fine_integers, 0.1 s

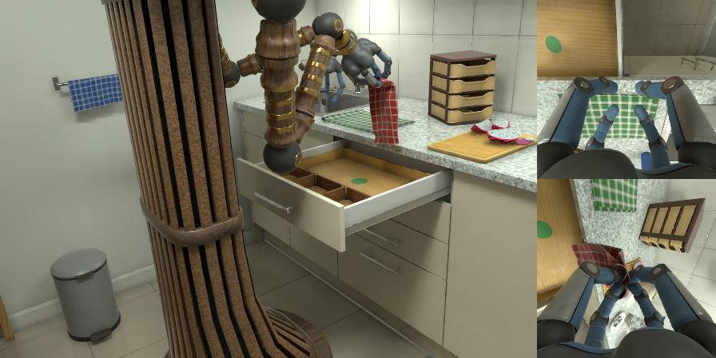R 600 -33 1141, 74 0 -67, 47 -71 53, 7, tips 0 -15 174, 10 0 171, 3 11 171, -10 -3 171. L 638 315 1028, 0 0 -100, -71 71 0, 50, tips 0 35 179, 35 0 179, 0 -35 179, -34 0 179. Base. Camera -528 -1169 1413, 47 81 -35, 84 -53 -8
59961,-3294,114149,24177,10025,10707,697,0,-1536,17354,1017,-38,17089,254,1121,17084,-1033,-273,17076,63804,31460,102826,12006,-29006,55,4955,0,3455,17921,3457,19,17895,7,-3460,17902,-3430,11,17879,0,0,0

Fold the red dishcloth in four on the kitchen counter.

59939,-3273,111601,24255,10075,10555,0,0,263,16113,-1346,-28,15289,47,-1324,15303,1339,37,15341,63803,31482,102819,12009,-29005,57,4952,0,3463,17921,3465,19,17891,7,-3471,17898,-3439,11,17874,0,-4,-3
